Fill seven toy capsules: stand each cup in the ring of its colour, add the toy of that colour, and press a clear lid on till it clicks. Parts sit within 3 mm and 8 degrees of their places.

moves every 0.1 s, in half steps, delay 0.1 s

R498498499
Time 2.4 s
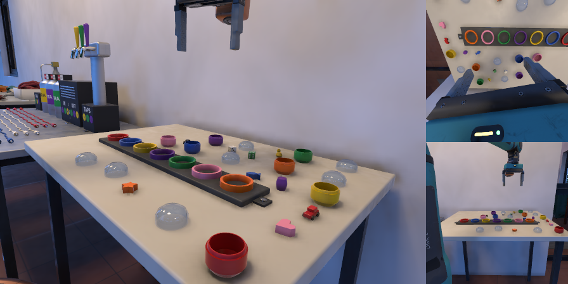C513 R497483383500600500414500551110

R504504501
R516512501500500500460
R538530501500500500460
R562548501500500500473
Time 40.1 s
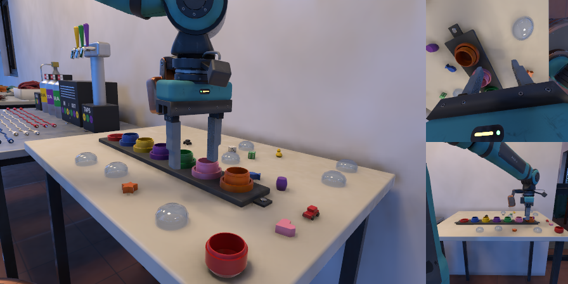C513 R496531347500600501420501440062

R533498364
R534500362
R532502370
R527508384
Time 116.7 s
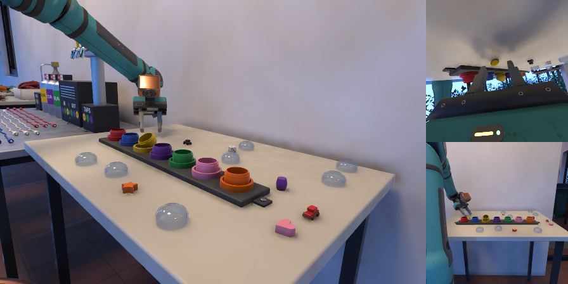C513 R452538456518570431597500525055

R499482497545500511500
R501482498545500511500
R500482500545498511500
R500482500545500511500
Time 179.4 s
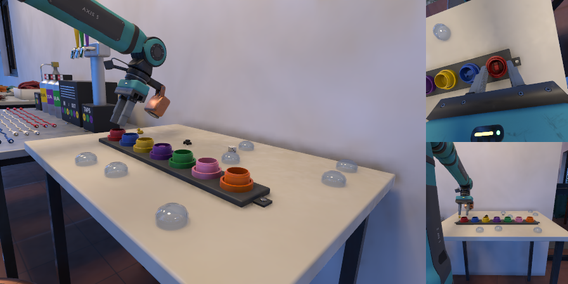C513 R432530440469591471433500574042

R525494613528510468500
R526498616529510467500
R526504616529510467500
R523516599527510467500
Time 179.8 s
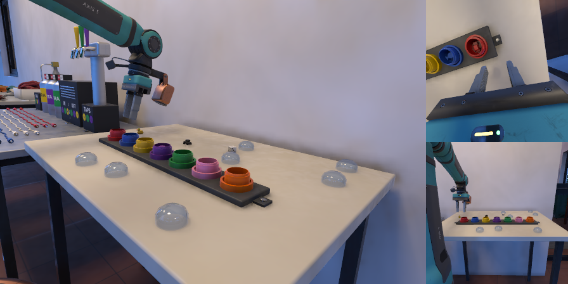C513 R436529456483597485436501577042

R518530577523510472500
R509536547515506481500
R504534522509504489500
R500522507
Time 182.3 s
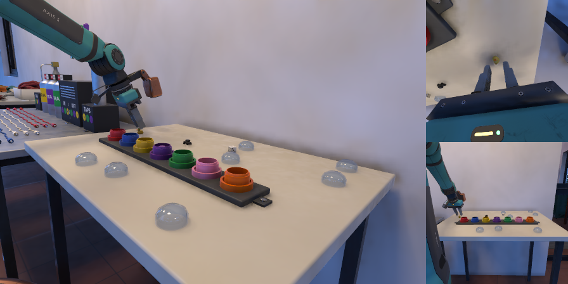C513 R440539471536590526440500580027

R499506497
R498504499502500497481
hold
hold
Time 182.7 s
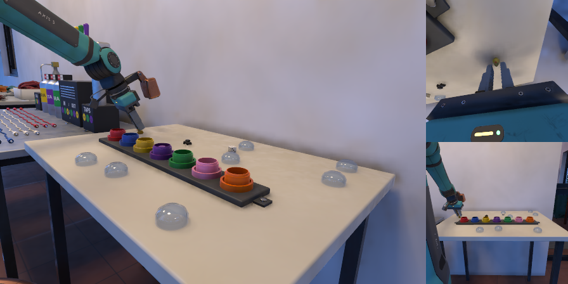C513 R440540471539587529440500580009

R501500498
R501498498
R501486498
R501468496
R506440477
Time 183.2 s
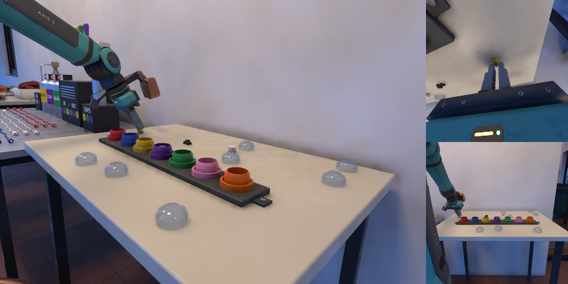C513 R440539471539587529440500580009

R514424454
R524430420
R534452395
R539476380
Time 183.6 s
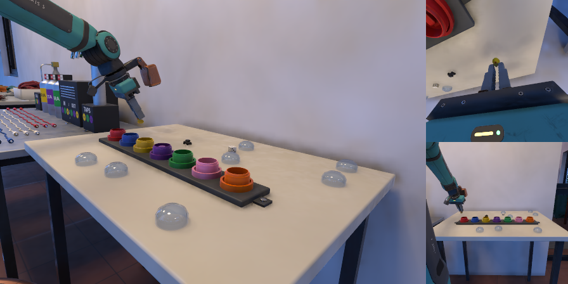C513 R443528460539587529440500580009

R541490374
R541496374
R541498371
R541498374
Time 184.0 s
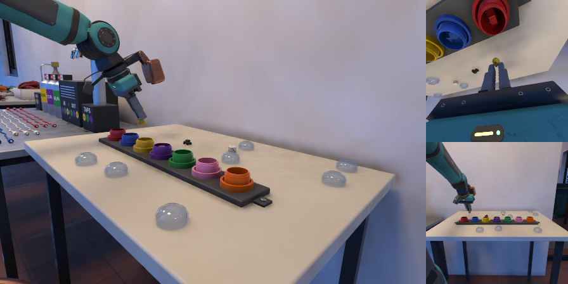C513 R450527442539587530440500580009

R541500374
R538498381
R534502391
R528510411
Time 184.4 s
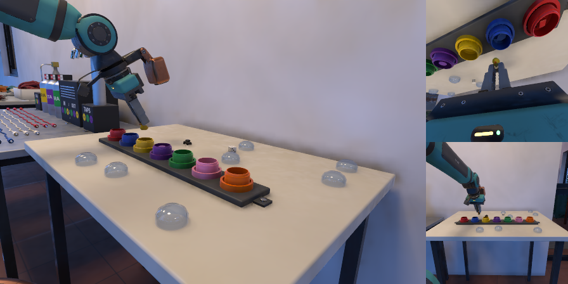C513 R457527419539587530440500580009

R523522429
R514532457
R507538478
R503532492
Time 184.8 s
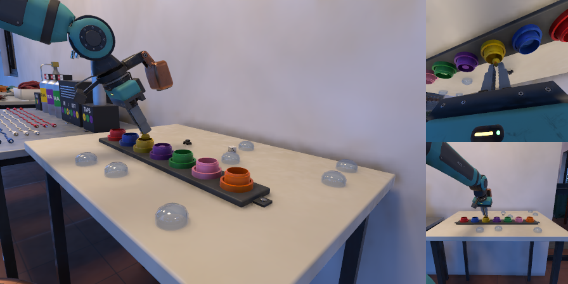C513 R460532410539587529440500580009

R499524497
hold
hold
hold
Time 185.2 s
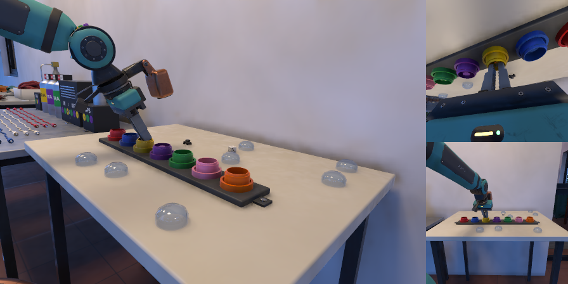C513 R460535410539587529440500580009

R499498497500500500504
hold
hold
R498490499
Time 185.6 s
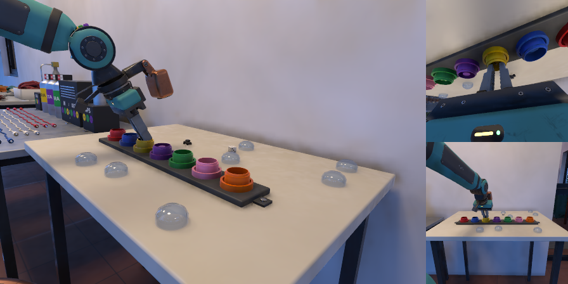C513 R460535410539587529440500580013

R498482499
hold
hold
R498496499498500503500
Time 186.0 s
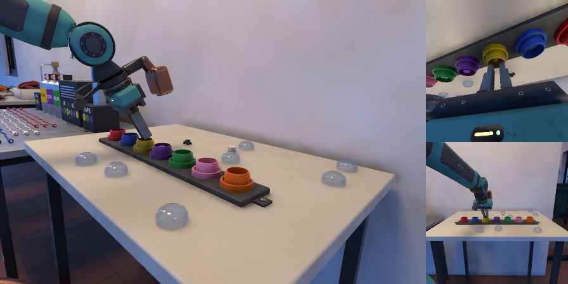C513 R460533410539587529440500580013

R498498499494500508529
R499498497489500517500
R499500497483500525500
R498500496477500530500
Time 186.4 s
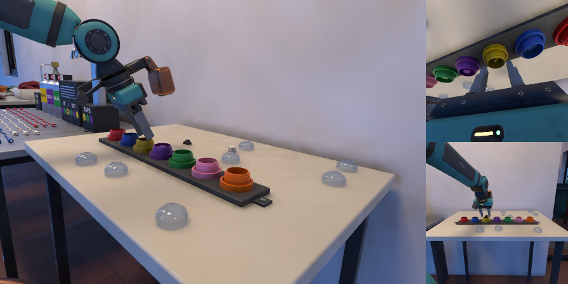C513 R460533410534590526440500580042

R497502498475500534500
R497500498475500534500
R497500498475500534500
R496500495477500530500
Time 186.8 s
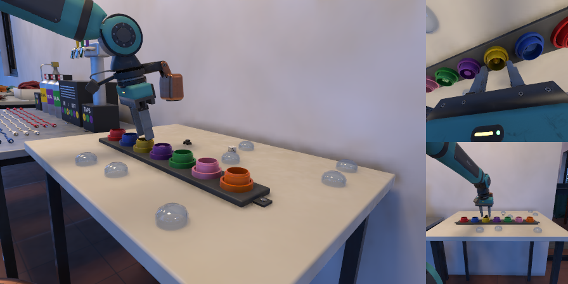C513 R460533410514598511440500580042

R498500496481500526500
R498500496485500519500
R497500498491500513500
hold
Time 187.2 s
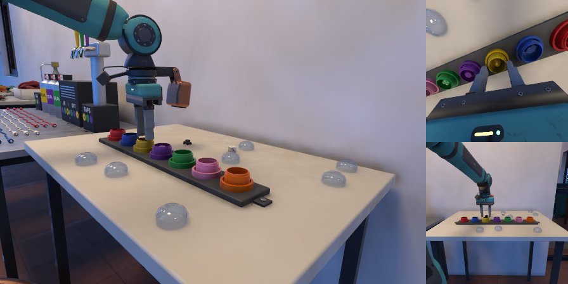C513 R460534409501600501440500580042

hold
hold
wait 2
R508486498500506500500
R525476495500510500521
